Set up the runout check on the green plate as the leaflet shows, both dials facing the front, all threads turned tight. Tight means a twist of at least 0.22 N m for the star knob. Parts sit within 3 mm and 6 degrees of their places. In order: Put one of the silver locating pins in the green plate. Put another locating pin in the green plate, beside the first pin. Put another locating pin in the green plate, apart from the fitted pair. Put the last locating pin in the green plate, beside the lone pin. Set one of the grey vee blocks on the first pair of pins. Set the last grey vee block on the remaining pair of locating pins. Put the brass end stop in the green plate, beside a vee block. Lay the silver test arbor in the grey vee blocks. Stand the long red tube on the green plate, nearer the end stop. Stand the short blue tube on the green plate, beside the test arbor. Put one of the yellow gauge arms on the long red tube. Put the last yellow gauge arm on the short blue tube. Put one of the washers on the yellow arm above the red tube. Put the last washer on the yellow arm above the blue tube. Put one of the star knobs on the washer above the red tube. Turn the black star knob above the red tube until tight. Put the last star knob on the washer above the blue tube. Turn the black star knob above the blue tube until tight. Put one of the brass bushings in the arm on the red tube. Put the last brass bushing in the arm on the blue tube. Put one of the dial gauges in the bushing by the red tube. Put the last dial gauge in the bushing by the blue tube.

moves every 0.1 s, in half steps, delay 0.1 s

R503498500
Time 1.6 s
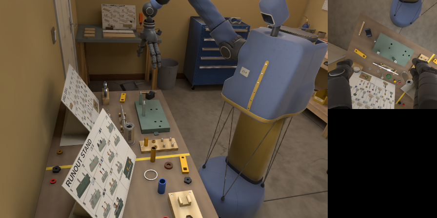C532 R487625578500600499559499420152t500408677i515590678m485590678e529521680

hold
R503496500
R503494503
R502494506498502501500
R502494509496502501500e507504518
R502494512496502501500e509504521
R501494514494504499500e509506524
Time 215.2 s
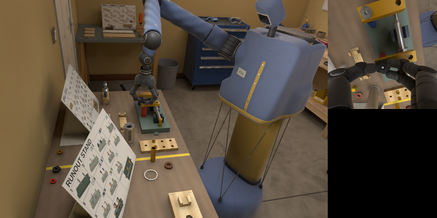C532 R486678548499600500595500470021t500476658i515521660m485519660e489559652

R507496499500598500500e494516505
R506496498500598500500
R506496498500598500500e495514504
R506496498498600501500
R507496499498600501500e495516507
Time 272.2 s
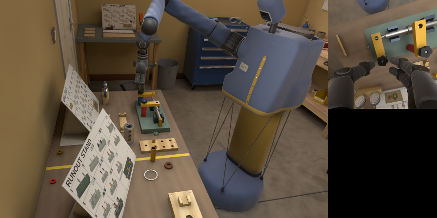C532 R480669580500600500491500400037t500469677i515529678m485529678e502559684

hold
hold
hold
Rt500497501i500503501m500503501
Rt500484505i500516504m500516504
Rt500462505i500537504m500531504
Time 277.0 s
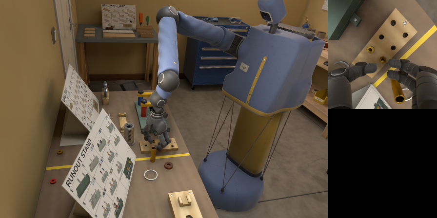C532 R505701483500600500578500437024t500476658i515522660m485523660e512569584

R503520500
R502516499
R503508500
hold
R503498500
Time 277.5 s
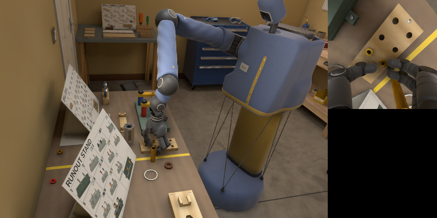C532 R505705483500600500578500437024t500476658i515522660m485523660e511571583

hold
Rt500505500i500495500m500495500
hold
Ri500495500m500495500
Rt500503500i500495500m500495500
Rt500503500i500495500m500495500
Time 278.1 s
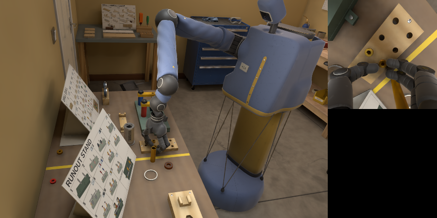C532 R505705483500600500578500437014t500481659i515517660m485518660e511571583

Rt500503500i500500499m500495500
Rt500499500i500500499m500495500
Rm500495500
Rm500495500
Rt500502499m500500499
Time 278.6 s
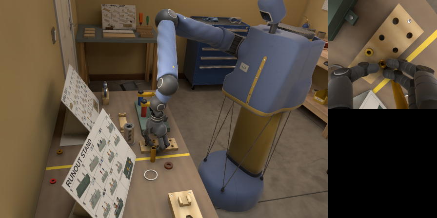C532 R505705483500600500578500437010t500481659i515517660m485509660e511571583

Rt500504498i500498499m500500499
Ri500497499m500500499
Rt500503499
hold
Rt500503499m500499500
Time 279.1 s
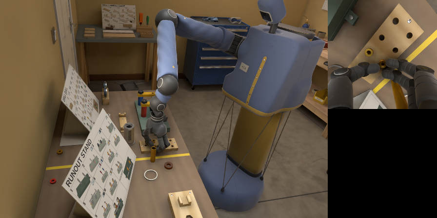C532 R505705483500600500578500437008t500482659i515517660m485509659e511571583

Ri500496499
hold
hold
R504482499
R503466500
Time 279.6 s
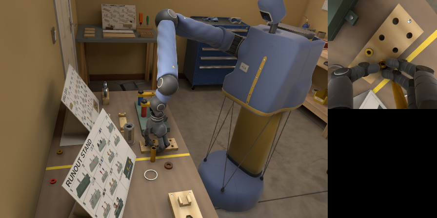C532 R505703483500600500578500437008t500483659i515517661m485508659e511571583

R503452503
R502446509500502500500
R501440530502506499500e498464530
R500438554502510499500t500504499i500495498m500499500e492458550
R500438574500512500500
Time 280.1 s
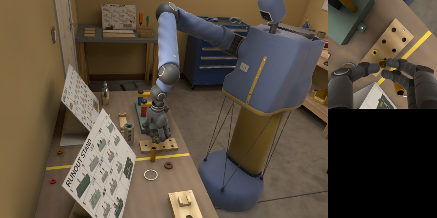C532 R504689489500600500575500434007t500483659i515517661m485508659e510561592

R501444587500516500500
R501448591502518499500
R500452590502520499500
R500454590502520499500e486474588
R500454595502522499500
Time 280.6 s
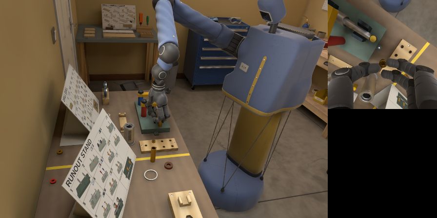C532 R504675516500600499561499421007t500483659i515518661m485508659e505552618

R501456597503522500500
R501462597503522500500
R499468598502522499500e494490595
R499474598502520499500e495494596
R500484592502518499500e496500588
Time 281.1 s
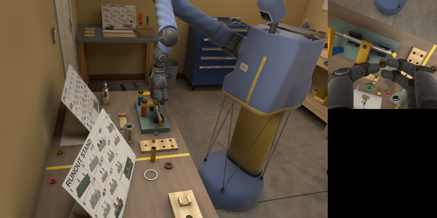C532 R503666543499600499545499411007t500483659i515518661m485507659e503548645

R501500581502514499500
R500522551503508500500
R502536522503504500500
R504528502
hold
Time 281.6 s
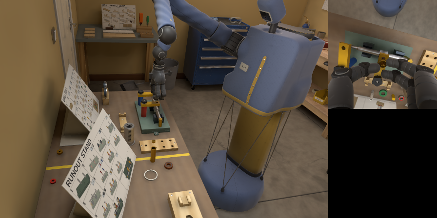C532 R503672552500600500540500408007t500483659i515518661m485507659e501552655

hold
hold
R503500500
R504504499500500497500
R504506499
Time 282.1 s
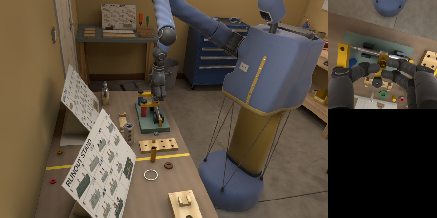C532 R503673552500600500540500408007t500483659i515518661m485507659e501552655

R503508500
R503508500
R503506500
R502502499
hold
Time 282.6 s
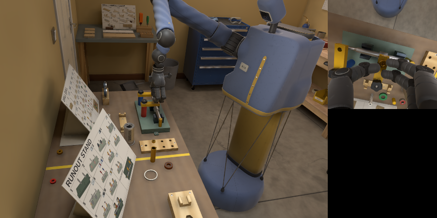C532 R503675552501600500540500408007t500483659i515518661m485507659e500554655

hold
hold
R504492499
R504486499
R503486500
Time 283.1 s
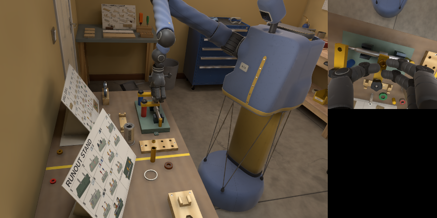C532 R503674552501600500540500408007t500483659i515518661m485507659e500553655

R503492500e503496503
hold
hold
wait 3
R502498499
hold
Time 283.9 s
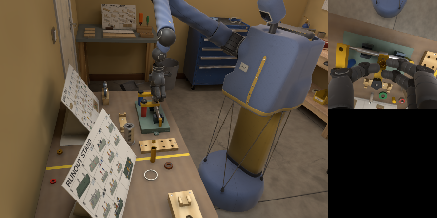C532 R503673552501600500540500408007t500483659i515518661m485507659e501552655

R503498500
hold
hold
R504500499494500502500t500503498i500494497
R504504499490500503500
R504502502491500502500
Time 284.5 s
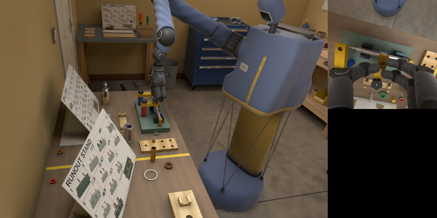C532 R503674552500600496539496408007t500483659i515518661m485507659e500553658

R503500500
R503502497
R503506497
hold
hold
